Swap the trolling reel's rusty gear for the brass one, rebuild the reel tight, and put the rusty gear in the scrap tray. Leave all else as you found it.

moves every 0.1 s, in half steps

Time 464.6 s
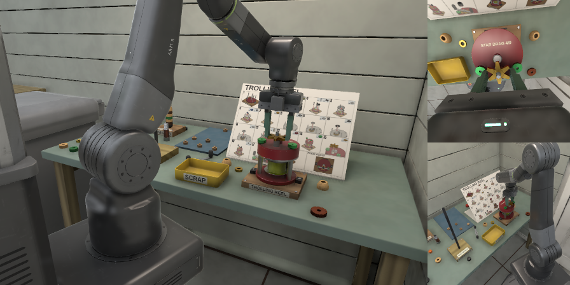C519 R546565450500600500585500447049e483452409

R500502500500618500500
R500502500500616500500
R500502500500616500500
R500502500499616498500
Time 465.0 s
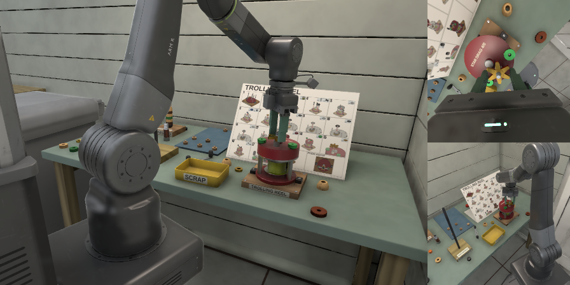C519 R546565450499600500514500401049e483452409

R500500500499616498500
R500500500499616498500
R500502500499616498500
R502502499500614500500
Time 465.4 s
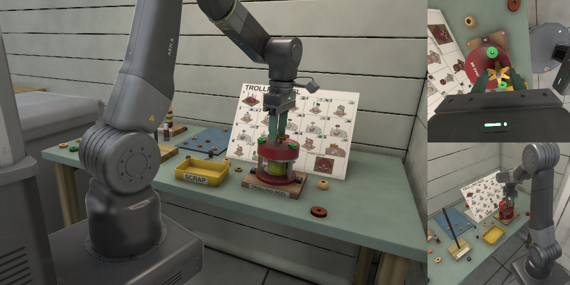C519 R546565450500600500433500426049e483452409

R502502499500614500500
R501502497500616500500
R501502497500616500500
R501502497500616500500
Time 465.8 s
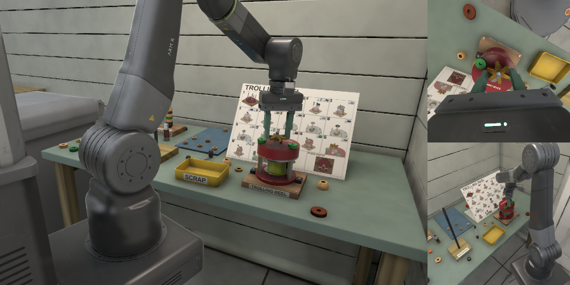C519 R546565450500600500400500503049e483452409

R501502497500608500515
R501500497500568500500
hold
R498500497500504500500
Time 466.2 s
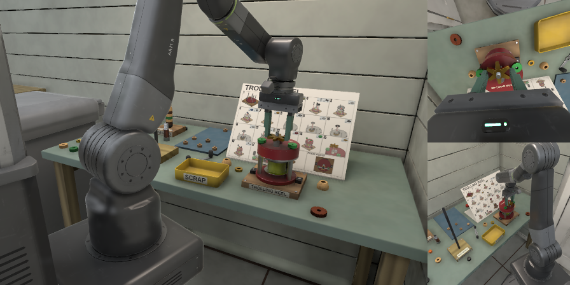C519 R546565450500600500415500552050e483452409

hold
R499502498
hold
hold
R500502500
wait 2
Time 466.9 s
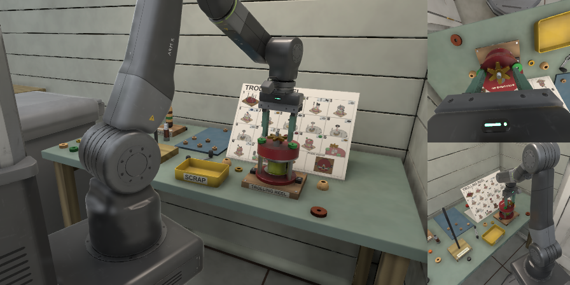C519 R546565450500600500415500553064e483452409

R500502500500454500500
R500502500500408500500
R499502498500392500500
R497502499500390500500
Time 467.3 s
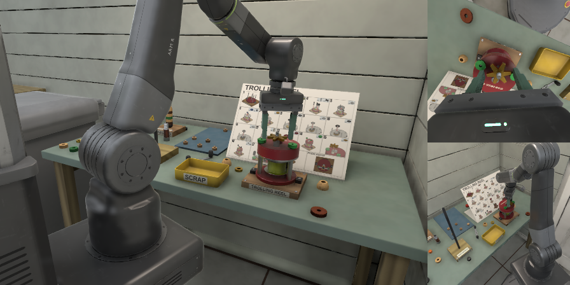C519 R546565450500600500400500491064e484452409

R497500499500390500500
R500500500500390500500
R500502500500390500500
R500502500500390500500
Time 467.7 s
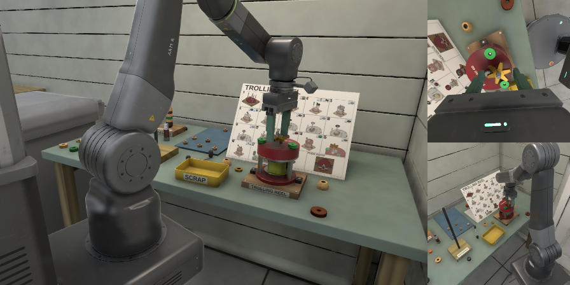C519 R546565450500600500439500420064e483452409

R499502498500390500500
R499502498500390500500
R500502500500390500500
R500502500500390500500
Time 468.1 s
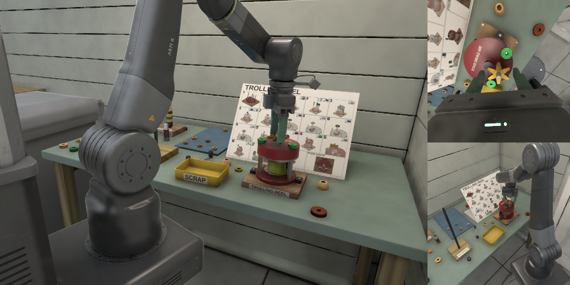C519 R546565450500600500518500402064e483452409

R500502500500392500500
R499502498500392500500
R499500498500390500500
R500500500500390500500
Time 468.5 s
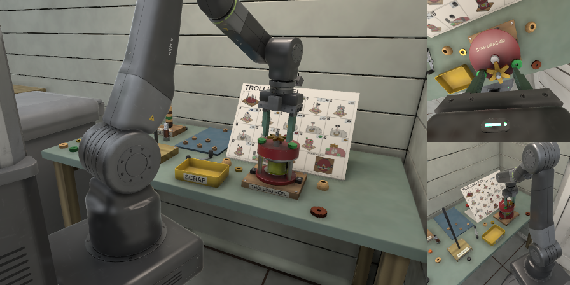C519 R546565450500600500584500446064e483452409

R500502500500390500500
R500502500500390500500
R499502498500390500500
R499502498500390500500
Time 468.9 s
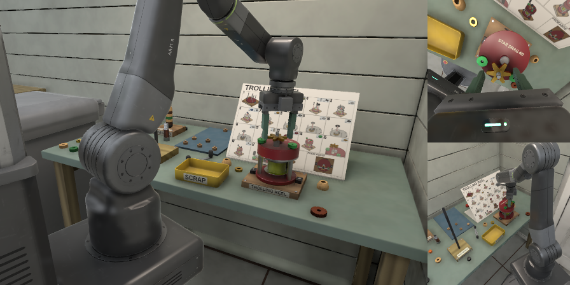C519 R546565450500600500597500526064e484452409

R499502498500390500500
R498502501500390500500
R498502501500392500500
R500500500500398500500
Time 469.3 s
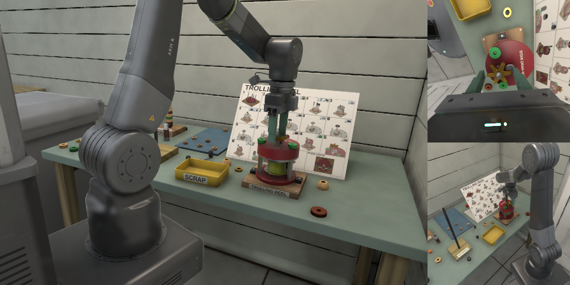C519 R546565450500600500547500588064e484452409

R500500500500432500500
R500502500502472499460
R499502498502490499460
R499502498500502500460
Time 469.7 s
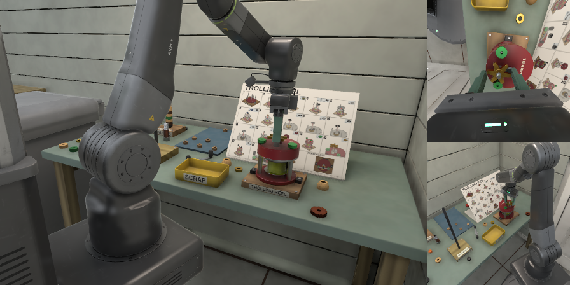C519 R546565450500600500526500597053e483452409

R500502500500544500460
R499502498500588500490
R499502498500606500490
R499502498500610500490
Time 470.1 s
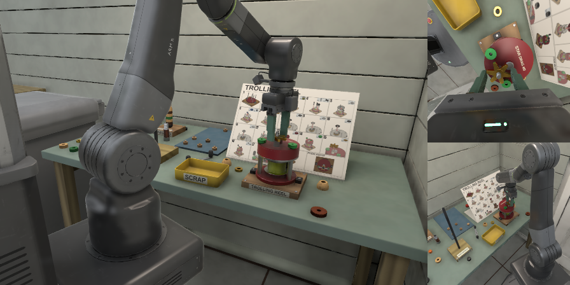C519 R546565450500600500571500570053e483452409

R499502498500612500500
R499502498500612500500
R499502498500610500500
R499502498500610500500
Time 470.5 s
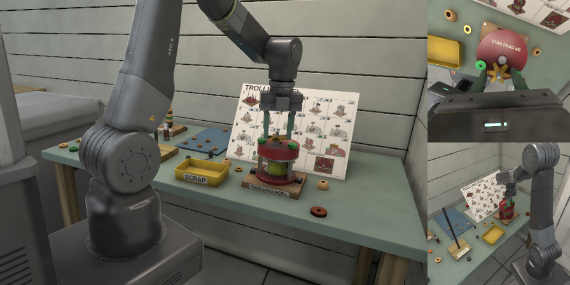C519 R546565450500600500600500494053e483452409

R499502498500612500500
R499502498500612500500
R499502498500610500500
R499502498500610500500
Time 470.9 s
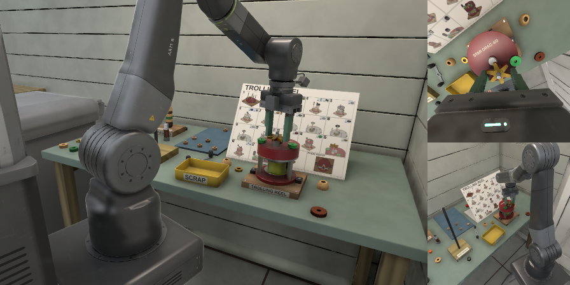C519 R546565450500600500554500416053e483452409

R499502498500612500500
R499502498500612500500
R499502498500610500500
R499502498500610500500
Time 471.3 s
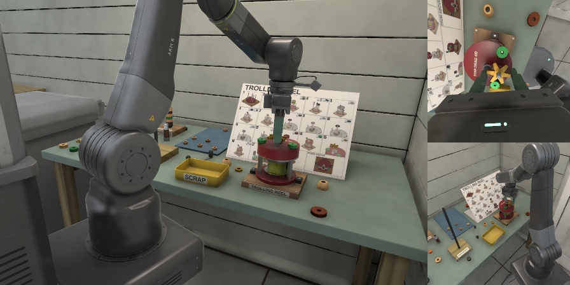C519 R546565450500600500474500403053e484452409

R499502498500612500500
R499502498500612500500
R499502498500610500500
R499502498500610500500
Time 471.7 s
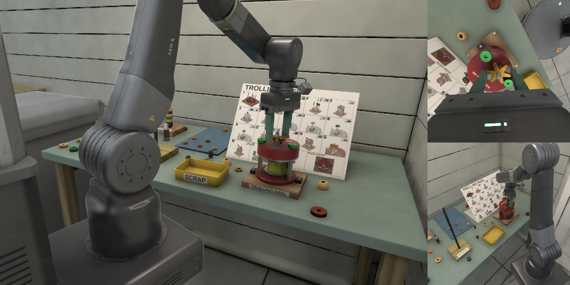C519 R546565450500600500411500454053e484452409

R499502498500612500500
R499502498500612500500
R499502498499612498500
R499502498499604498511
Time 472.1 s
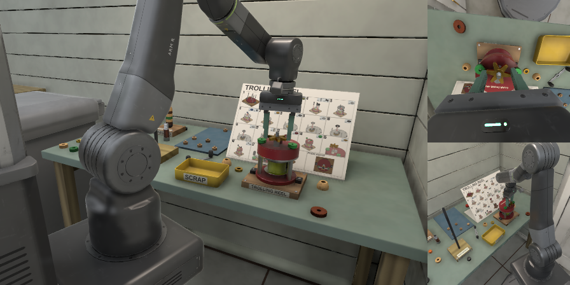C519 R546565450500600500407500536053e484452409

R499502498499564498500
R499502498499522498500
hold
R500500500500500500500
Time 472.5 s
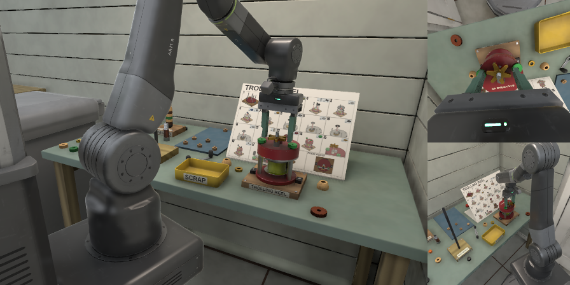C519 R546565450500600500415500553064e484452409

hold
R500502500
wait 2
R500502500500452500500
R500502500500404500500
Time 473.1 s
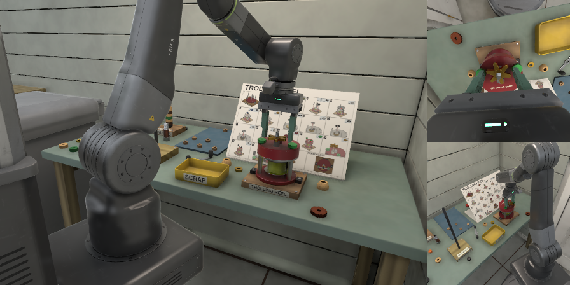C519 R546565450500600500408500540064e484452409

R499502498500386500500
R499500498500386500500
R500500500500386500500
R500502500500386500500
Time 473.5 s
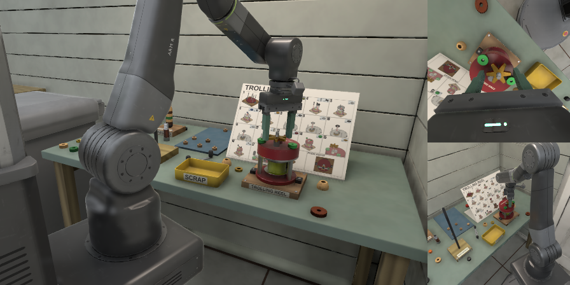C519 R546565450500600500410500457064e484452409

R498502501500384500500
R497502499500384500500
R499502498500386500500
R500502500500386500500
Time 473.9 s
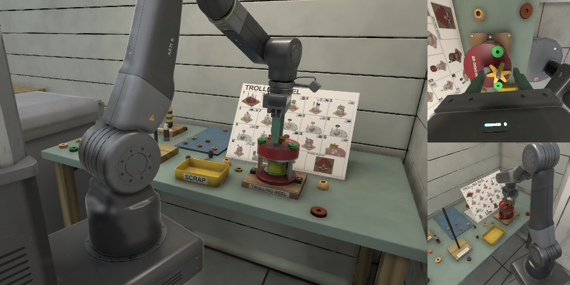C519 R546565450500600500474500403064e483452409

R500502500500386500500
R500502500498386501500
R499502498498386501500
R499500498500384500500
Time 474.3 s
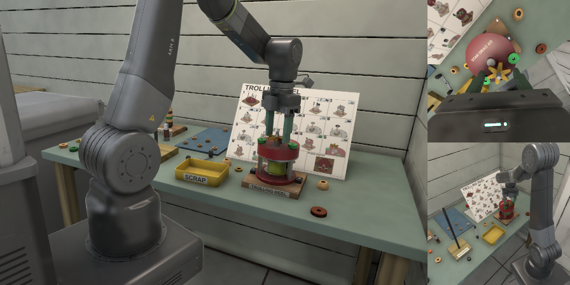C519 R546565450500600500556500417064e484452409

R499500498500384500500
R500502500500386500500
R500502500500386500500
R500502500500386500500
